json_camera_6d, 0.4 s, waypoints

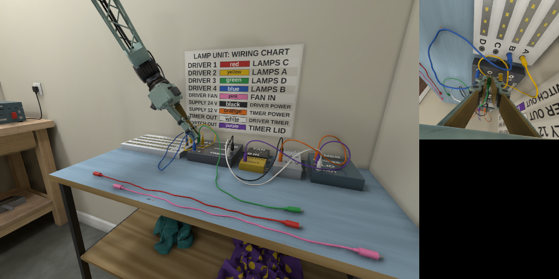R -68 -23 827, 59 81 3, 31 -26 91, 12. Camera 1155, 0 -96 -29
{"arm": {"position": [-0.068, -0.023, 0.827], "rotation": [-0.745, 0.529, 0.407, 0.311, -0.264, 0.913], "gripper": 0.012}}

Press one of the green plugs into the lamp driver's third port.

{"arm": {"position": [-0.067, -0.014, 0.829], "rotation": [-0.744, 0.531, 0.405, 0.308, -0.265, 0.914], "gripper": 0.000}}
